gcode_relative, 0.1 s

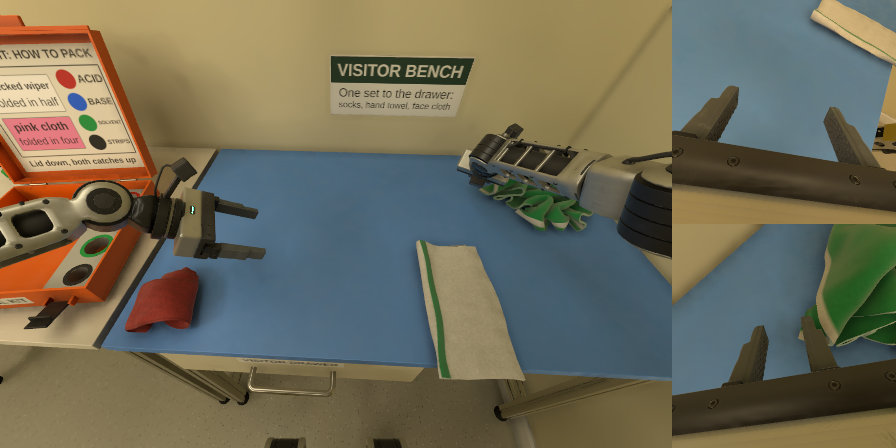R 693 -388 848, 58 -40 -71, -57 -82 0, 36. L 434 150 922, 26 -79 -56, -95 -31 0, 90. Base. Head 0 48. Camera 119 0 1293, 67 0 -74, 0 -100 0

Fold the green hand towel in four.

T1 G91 G1 X0.4 Y-3.6 Z-6.7 A-0.2 B-0.1 C-0.1 S35.8
